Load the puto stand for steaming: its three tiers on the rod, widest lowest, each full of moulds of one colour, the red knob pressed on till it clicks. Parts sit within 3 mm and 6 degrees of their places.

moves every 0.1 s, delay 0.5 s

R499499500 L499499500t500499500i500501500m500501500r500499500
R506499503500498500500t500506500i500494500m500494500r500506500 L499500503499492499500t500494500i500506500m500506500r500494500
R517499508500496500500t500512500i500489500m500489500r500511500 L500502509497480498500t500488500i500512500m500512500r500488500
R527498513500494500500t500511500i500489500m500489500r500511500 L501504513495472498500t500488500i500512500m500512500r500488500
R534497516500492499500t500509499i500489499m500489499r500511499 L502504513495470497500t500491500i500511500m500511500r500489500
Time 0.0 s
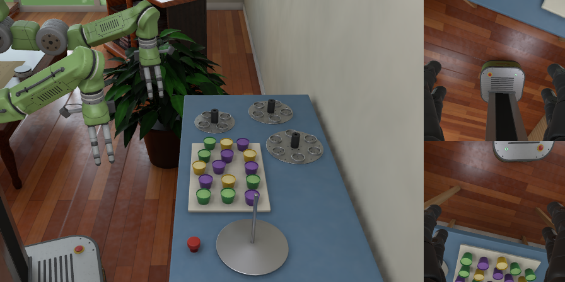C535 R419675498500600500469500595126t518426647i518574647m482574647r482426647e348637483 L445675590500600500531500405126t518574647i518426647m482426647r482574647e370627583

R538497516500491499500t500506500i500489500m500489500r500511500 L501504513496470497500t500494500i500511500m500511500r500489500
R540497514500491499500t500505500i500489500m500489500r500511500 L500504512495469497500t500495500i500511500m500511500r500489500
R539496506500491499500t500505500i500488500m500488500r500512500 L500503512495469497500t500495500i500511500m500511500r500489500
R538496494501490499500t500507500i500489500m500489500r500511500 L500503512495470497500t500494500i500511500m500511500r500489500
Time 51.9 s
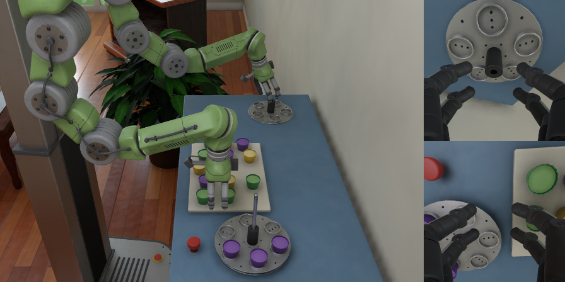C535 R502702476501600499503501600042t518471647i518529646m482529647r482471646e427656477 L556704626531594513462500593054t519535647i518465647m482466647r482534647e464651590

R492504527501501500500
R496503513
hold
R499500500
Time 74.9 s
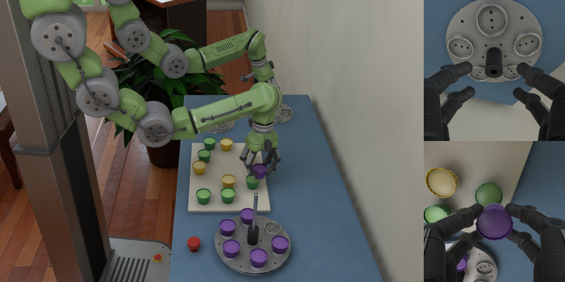C535 R535702502500600501596500528026t519479646i518521646m482521646r482480646e460650487 L556704626531594513462500593054t519535647i518465647m482466647r482534647e464652590

R506500452499517500500t500506498i500490497m500490497r500510497
R504506467500511500500i500491497m500491497r500509497
R501512483500505500500t500505498i500492497m500492497
R499509494t499506498i500490497m500491497r500510497
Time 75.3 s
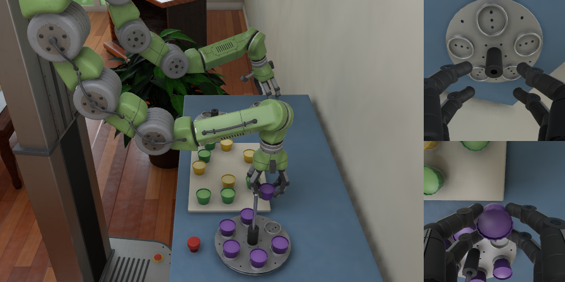C535 R538702478500600501600500500026t519479647i518521646m482521646r482480646e461649479 L556704626531594513462500593054t519535647i518465647m482466647r482534647e464652590

R499502498499500499500t499505498i500492498m500492498r500509497
R499499500
hold
hold
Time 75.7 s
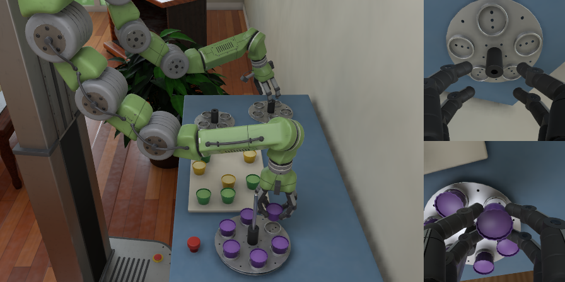C535 R541704461500600501598501480025t519480646i518521646m482521646r482480646e465647471 L556704626531594513462500593054t519535647i518465647m482466647r482534647e464652590

hold
R499506499
R498512498
R498514499
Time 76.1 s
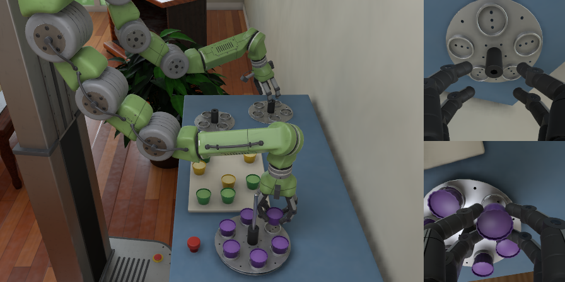C535 R541706460500600500598500479026t519480646i518521646m482521646r482480646e465648471 L556704626531594513462500593054t519535647i518465647m482466647r482534647e464652590

R498512499
R498510500
R499508499
R499504499
hold
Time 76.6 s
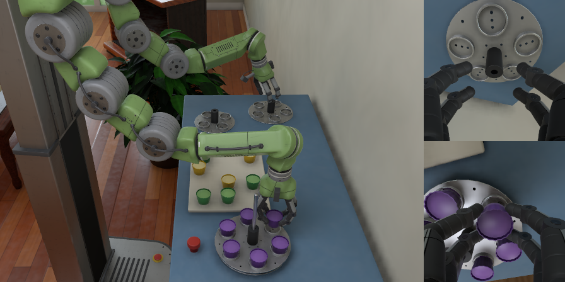C535 R541710460500600500598500479026t519480646i518521646m482521646r482480646e464648470 L556704626531594513462500593054t519535647i518465647m482466647r482534647e464652590

hold
Rt500502500i500496499m500495499r500504499
Rt500499500i500499500m500499500r500500501
Ri500501500m500501500r500499500
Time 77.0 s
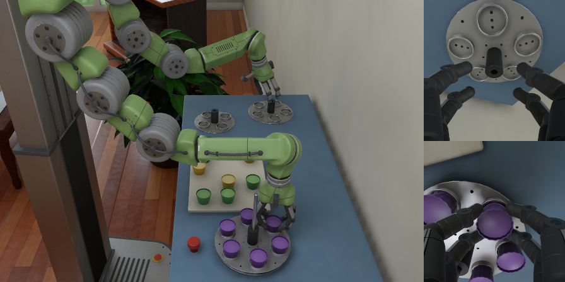C535 R541714460500600500598500479026t519480646i518521646m482521646r482480646e464648470 L556704626531594513462500593054t519535647i518465647m482466647r482534647e464652590

Rt500498500i500502500m500502500r500499500
Rt500498500i500503500m500503500r500498499
Rt500497500i500503500m500503500r500497500
Rt500493500i500506500m500506500r500493500
Rt500495500
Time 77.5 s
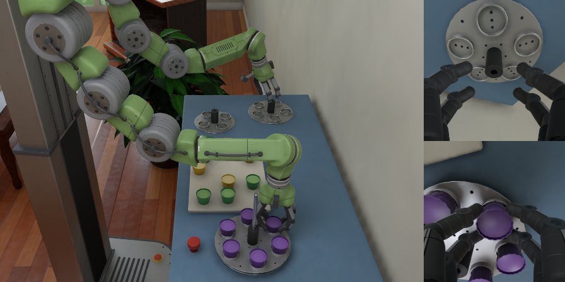C535 R541714460500600500598500479027t519478646i518522647m482522647r482479647e464649470 L556704626531594513462500593054t519535647i518465647m482466647r482534647e464652590

Ri500503500r500495500
hold
R499493500500501500500 L499504500
R499482500 L499513499
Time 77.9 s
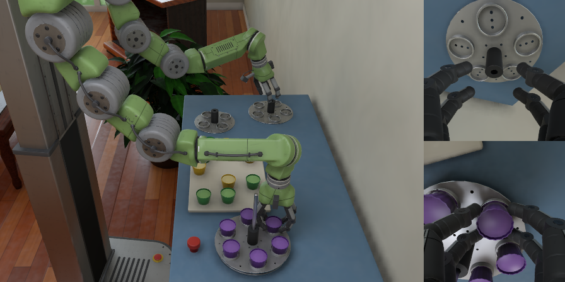C535 R541714460500600500598500479034t519476646i518525647m482525647r482477646e464649470 L556704626531594513462500593054t519535647i518465647m482466647r482534647e464652590

R501470496500502500500 L499520499500500499500
R505460490500505500500 L499523499
R510457481500506500500 L498523500
R516460472500506500500 L499521500
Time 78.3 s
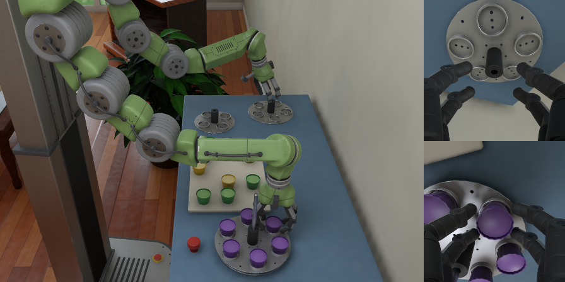C535 R541714460500600500598500479042t519471646i518529647m482529647r482471647e464649470 L556704626531594513462500593054t519535647i518465647m482466647r482534647e464652590

R515464465500507500500 L499513499
R509466461500507500500 L499505499
R496472459500506500500 L499500499
R481480460500506500500 L498500499
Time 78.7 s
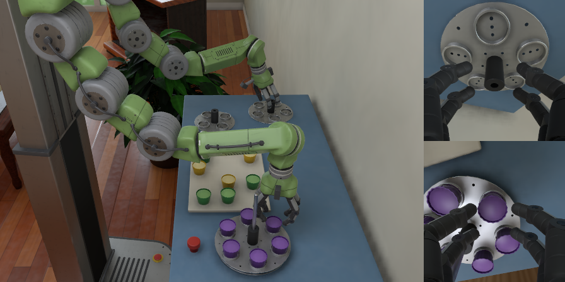C535 R543700457501600500597499474042t519471646i518529647m482529647r482471646e467645468 L556713626532594513462500593054t519535647i518465647m482466647r482534647e464653590

R468488462500507500500
R460495466500507501500 Lt499499499
R457499468500506501500
R456500468500506501500
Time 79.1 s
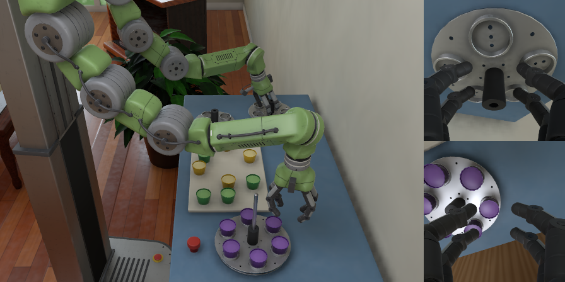C535 R548685442501600500593499465042t519471646i518529647m482529647r482471646e474636460 L556718626532594513462500593054t519535647i518465647m482466647r482534647e464653590

R457500469500507501500
R457501469500507501500e475503493 Le502500500
R456501469499506501500e475499494 Lt501500501e502501500
R456500469499506501500
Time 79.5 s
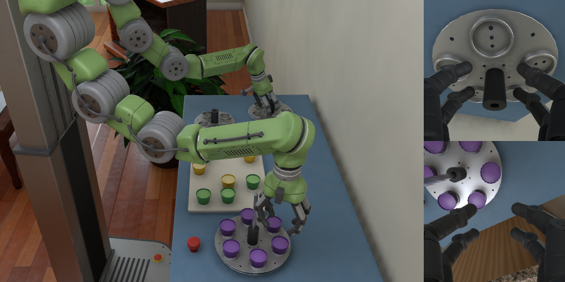C535 R534681425501600501589500455042t519471646i518529647m482529647r482471646e464640454 L556718626532594513462500593054t518535647i518465647m482466647r482534647e464654590

R457500469500507500500e478497494 Le501501500
R457500469500507500500
R463500474500505501500 Lt500501500
R472500480500504501500
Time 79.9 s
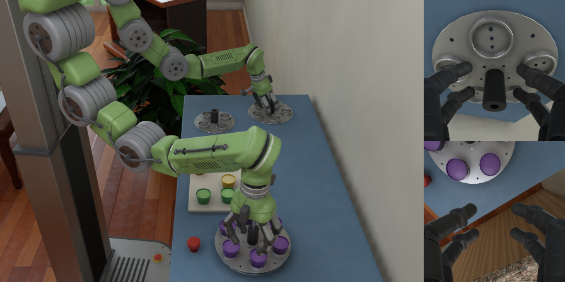C535 R516681411501600501584500446042t519471646i518529647m482529647r482471646e452642451 L556718626532594513462500593053t518534646i518465647m482466647r482534647e464654590

R483500488
hold
hold
hold
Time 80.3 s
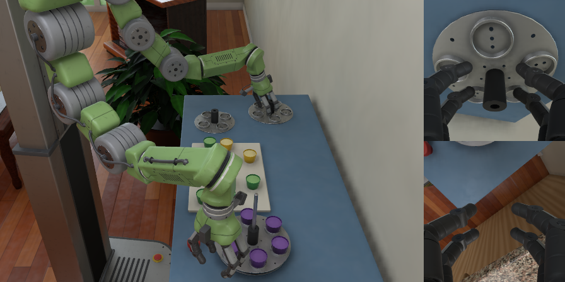C535 R497681398501600500579499438042t519471646i518529647m482529647r482471646e443642448 L556718626532594513462500593053t519534647i518465647m482466647r482534647e464654590

R499499501500501500500
hold
R499499500
R499499500
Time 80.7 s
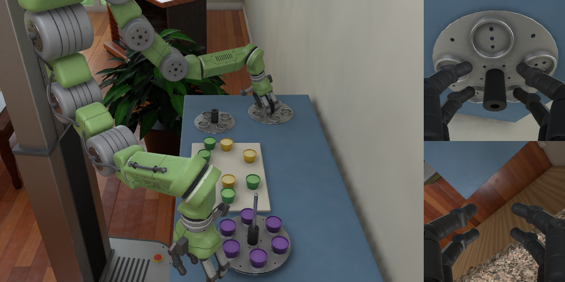C535 R491681393500600501577500437042t519471646i518529647m482529647r482471646e442642447 L556718626532594513462500593053t519534647i518465647m482466647r482534647e464654590

hold
R499499501 L499500502
Lt499501500
R499499501
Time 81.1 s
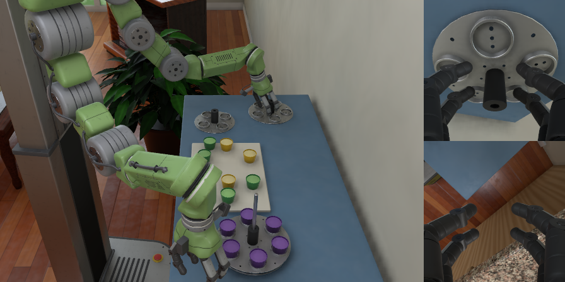C535 R491681394500600501577500436042t519471646i518529647m482529647r482471646e442642447 L556718626532594513462500593053t519534647i518465647m482466647r482534647e464654590

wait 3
Lm500517501r500484501
Lm500524495r500476495
Lm500525493r500475493
Lm500524490r500476490
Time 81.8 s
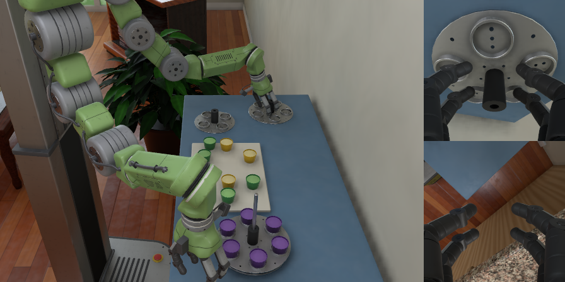C535 R491681394500600501577500436042t519471646i518529647m482529647r482471646e442641448 L556718626532594513462500593053t518534647i518465647m482466647r482534647e464654590

Lm500524490r500476490
Lm500524489r500476489
hold
hold
hold
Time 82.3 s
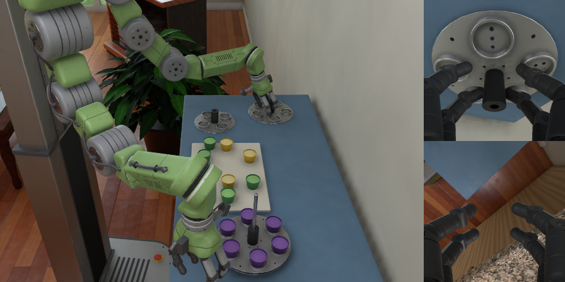C535 R492681394500600501577500436042t519471646i518529647m482529647r482471646e442641448 L556718626532594513462500592053t518534647i518465647m482481646r482520646e464654590

hold
hold
L499498500
hold
hold
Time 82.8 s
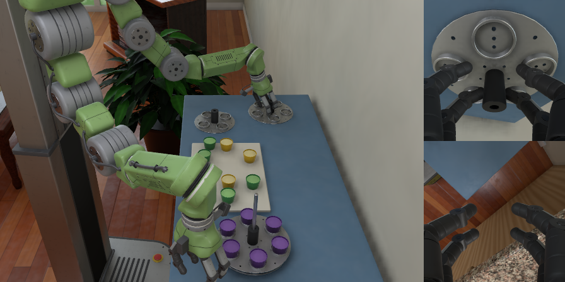C535 R492681394500600501577500436042t519471646i518529647m482529647r482471646e442641448 L556718626532594513462500593053t518534647i518465647m482482645r482520645e464654590

L499489500
L499479498500501500500
L498472492500503500500
L495469483500505500500
L493472472500506500500
L492478462500506500500
L491483458500506500500
L491483458500507500500
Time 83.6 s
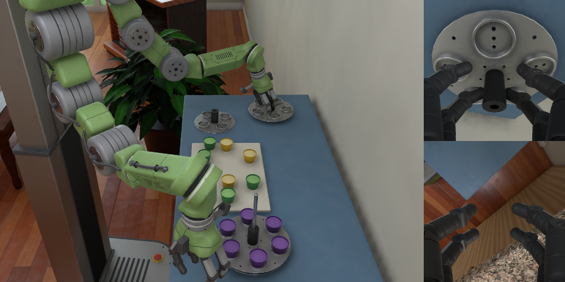C535 R492681394500600501577500436042t519471646i518529647m482529647r482471646e442641448 L556713625532594513463500593054t518535647i518465647m482482645r482520645e463654590

L491483458499507500500
L491483458499506500500
L491483458500506500500
L491483458500506500500
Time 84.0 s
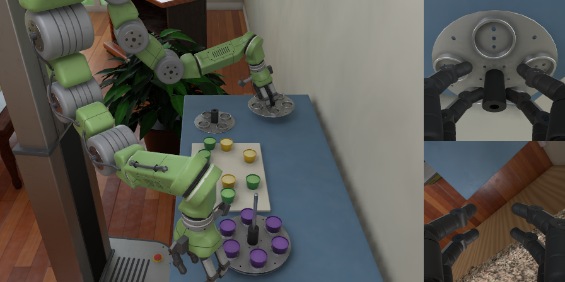C535 R491681394500600501577500436042t519471646i518529647m482529647r482471646e442641448 L553703615533594511470500595054t518535647i518465647m482482645r482520645e460655586

L491483459499507500500
L491483459499507500500
L491483458500506500500
L491482458500506500500
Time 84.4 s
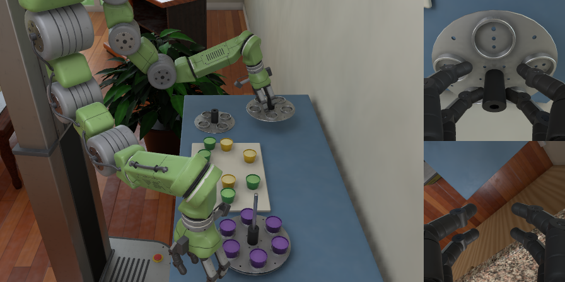C535 R492681394500600501577500436042t519471646i518529647m482529647r482471646e442641448 L550696596534594507479500598054t518535647i518465647m482482645r482520645e455657580

L491483459499506500500
L491483460499506500500
L491482460500507500500
L491482459500507500500
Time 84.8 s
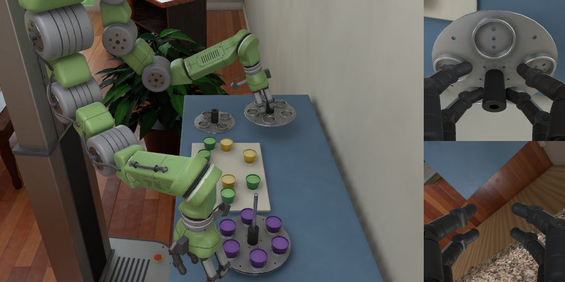C535 R492681394500600501577500436042t519471646i518529647m482529647r482471646e442641448 L546688575534594504490500599054t518535647i518465647m482482645r482520645e452656574

L491483459499506500500
L491483460499506500500
L491482460499506500500
L491482460500506500500
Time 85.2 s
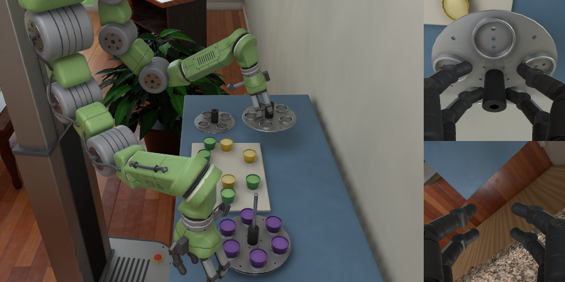C535 R492681394500600501577500436042t519471646i518529647m482529647r482471646e442641448 L542681557535594501499499600054t518535647i518465647m482482645r482520645e452655570

L491482460500507500500
L491483460499507500500
L491483460499506500500
L491482460499506500500
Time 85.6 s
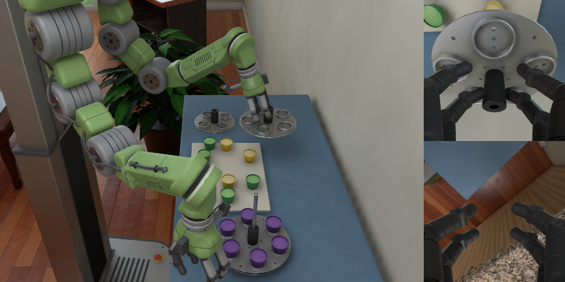C535 R492681394500600501577500436042t519471646i518529647m482529647r482471646e442641448 L539674538534594498508500600054t518535647i518465647m482482645r482520645e454652564

L491483459499506500500
L490485459500506500500
L490488459500507500500
L490491458499507500500
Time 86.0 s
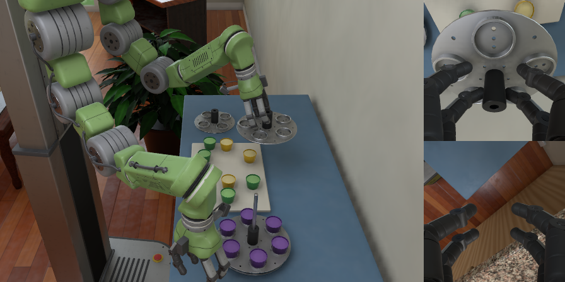C535 R492681394500600501577500436042t519471646i518529647m482529647r482471646e442641448 L535667520534594494518499598054t518535647i518465647m482482645r482520645e458648556

L490495458499506500500
L490497458499506499500
L491498458499506499500
L491499458499506499500
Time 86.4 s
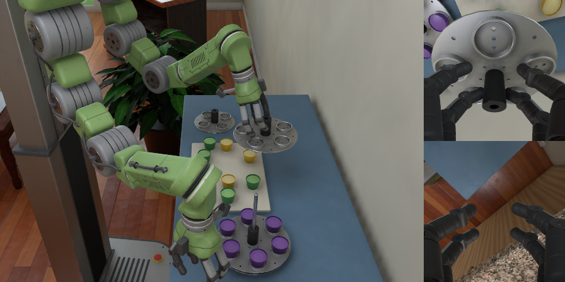C535 R492681394500600501577500436042t519471646i518529647m482529647r482471646e442641448 L532661504533594492526499597054t518535647i518465647m482482645r482520645e460644549

L490499457499507500500
L490500458499507500500
L491503461499506499500
L492506465499505499500
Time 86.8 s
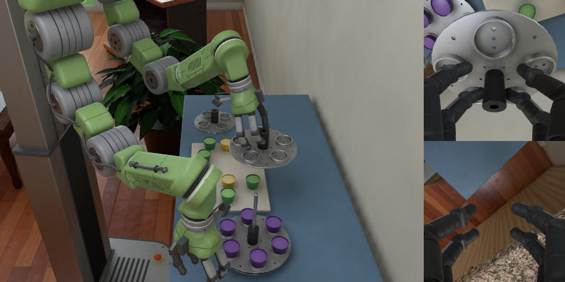C535 R492681394500600501577500436042t519471646i518529647m482529647r482471646e442641448 L528660484532594489535499594054t518535647i518465647m482482645r482520645e462639539

L494507474499504500500
L496505484499503500500
L497503493
hold
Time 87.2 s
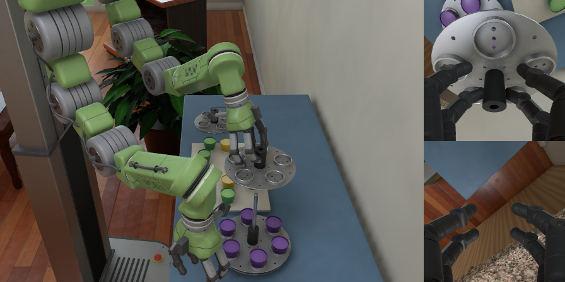C535 R492681393500600501577500436042t519471646i518529647m482529647r482471646e442641448 L525660465530594486544499590054t518535647i518465647m482482645r482520645e463634529

hold
L499498503499500499500
L499498502
hold
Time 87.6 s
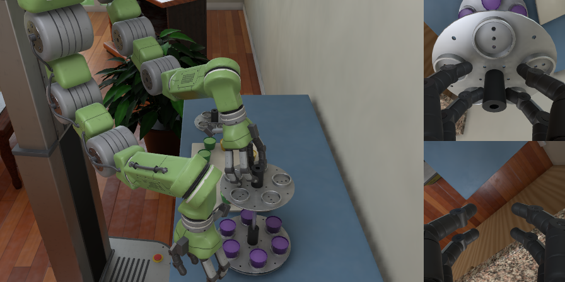C535 R492681393500600501577500436042t519471646i518529647m482529647r482471646e442641448 L522663452529594484549499587054t518535647i518465647m482482645r482520645e463631522

hold
hold
L499498503
hold
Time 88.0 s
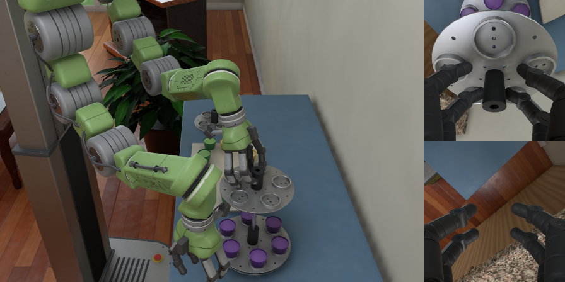C535 R492681394500600501577500436042t519471646i518529647m482529647r482471646e442641448 L522664451530594483549500587054t518535647i518465647m482482645r482520645e462631522

hold
L499498502
hold
hold
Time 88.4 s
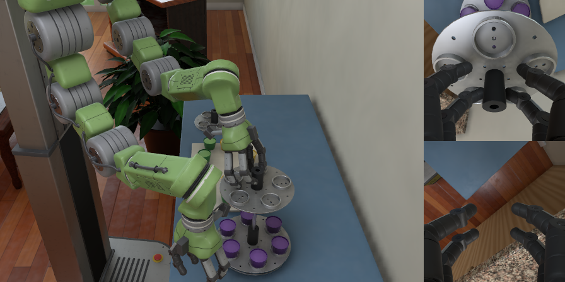C535 R492681393500600501577500436042t519471646i518529647m482529647r482471646e442641448 L522664452530594483549500587054t518535647i518465647m482482645r482520645e462631522

L499506501
L498513501
L498514501
L499512501
L499515501
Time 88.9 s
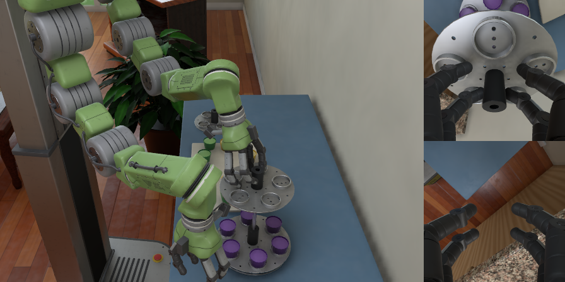C535 R492681394500600501577500436042t519471646i518529647m482529647r482471646e442641448 L522664452530594483549500587054t518535647i518465647m482482645r482520645e462632523

L499519502
L499523502
L499527502
L499530501
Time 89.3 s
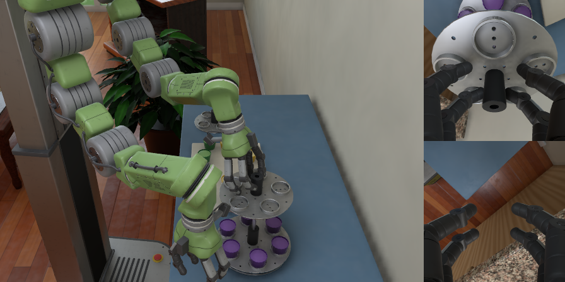C535 R492681394500600501577500436042t519471646i518529647m482529647r482471646e442641448 L522669452530594483549500587054t518535647i518465647m482482645r482520645e462633523

L498532501
L498532502
L499530502
L499523502
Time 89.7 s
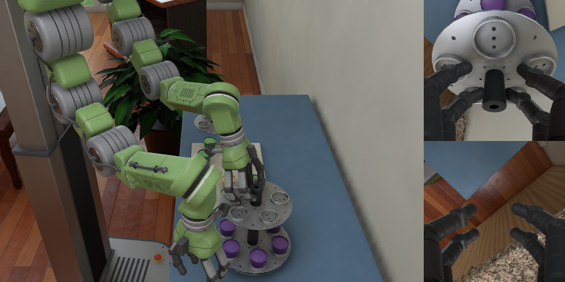C535 R492681394500600501577500436042t519471646i518529647m482529647r482471646e442641448 L523681452530594483549500587054t518535647i518465647m482482645r482520645e461637525

L499516502
L499508502
hold
hold
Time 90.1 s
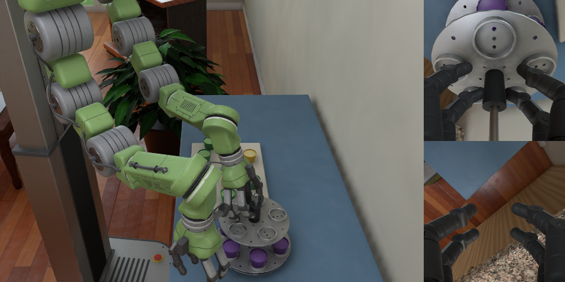C535 R492681394500600501577500436042t519471646i518529647m482529647r482471646e442641448 L522694452530594484549500587054t518535647i518465647m482482645r482520645e460639526

Lm500518493r500482493
Lm500506498r500494498
Li500499500m500499500r500501500
Lt500502500i500498500m500499500r500501500
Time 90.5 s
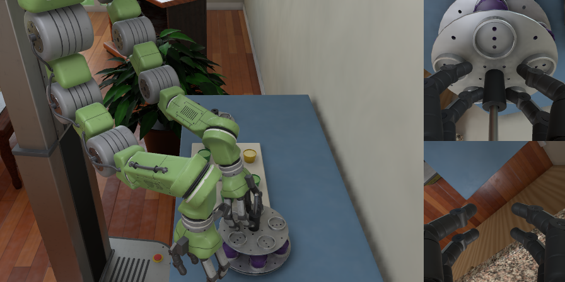C535 R491681394500600501577500436042t519471646i518529647m482529647r482471646e442641448 L523700452530594483549500587054t518535647i518465647m482482645r482520645e460640526

Lt500503500i500497500m500499500r500502500
L497499502t500504500i500497500m500498500r500502500
L491493506i500499500
L483485511i500501500
L476474516500496500500t500499500i500503500
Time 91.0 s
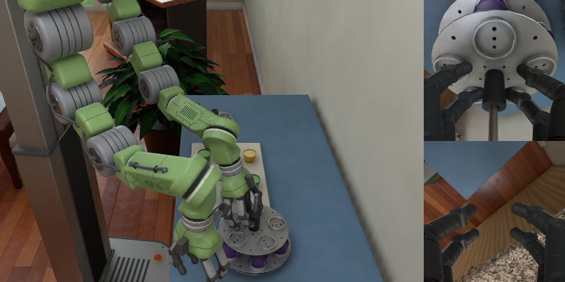C535 R492681394500600501577500436042t519471646i518529647m482529647r482471646e442641448 L523700452530594483549500587054t518535647i518465647m482480645r482521645e460640526

L474467521500492500500t500498500m500493501r500507501
L481475534500489500500t501496500m500489501r500510501
L490489547501488501500m500489501r500510501
L496498554501488501500
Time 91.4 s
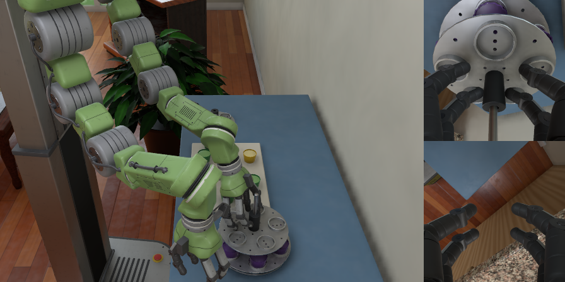C535 R492681393500600501577500436042t519471646i518529647m482529647r482471646e442641448 L520698453530594483549500587060t518538647i518462647m482478645r482523645e457643529

L499502556501488500500
L499504556501488500500
R499499503499499500500 L499504556501489500500
R500499512499496500500 L499504556501489500500
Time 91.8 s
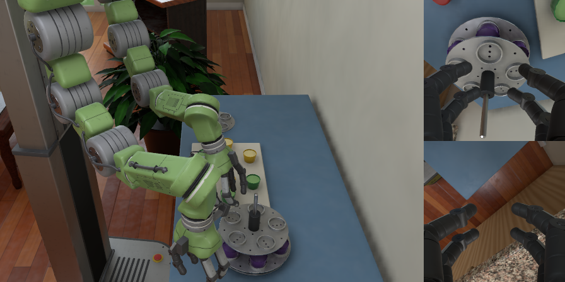C535 R491681394500600501577500436042t519471646i518529647m482529647r482471646e442641448 L511688465532594486538500592055t518536647i518465647m482471646r482530646e450650538

R501499525500493500500e494498515 L499504556501488500500e493506516
R503498539500489500500 L499504557500488500500e484507528
R505499549500485500500e488497528 L499504557500488500500e489504517
R505499553500484500500 L499504556501488500500
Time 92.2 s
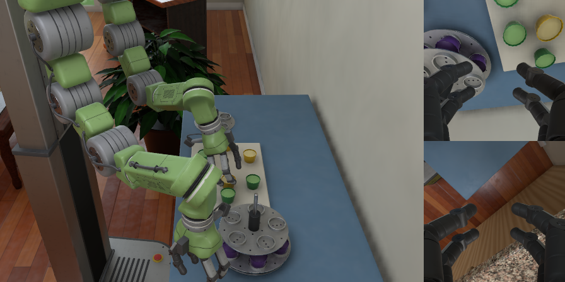C535 R492681394500600501577500436042t519471646i518529647m482529647r482471646e442641448 L511688486534594491524500597054t519535647i518465647m482466647r482534647e446655550

R505500553500484500500 L499504556501489499500
R506500553501484500500 L499504556501489500500
R506500553501484500500 L499504555501488500500
R508502552501484500500 L499504555501488500500
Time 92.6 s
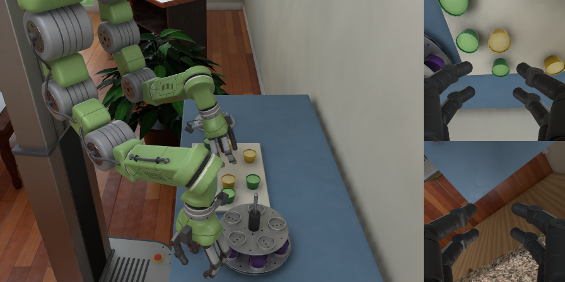C535 R493681403500600500583500444042t519471646i518529647m482529647r482471646e439641454 L511690510534594497507501600054t519535647i518465647m482466647r482534647e439660563

R511505552501483500500 L499504555501488500500
R515508550501484500500 L498504555501488500500
R517511549501484500500 L497504555501488500500
R520513547501484500500 L497504555501489500500
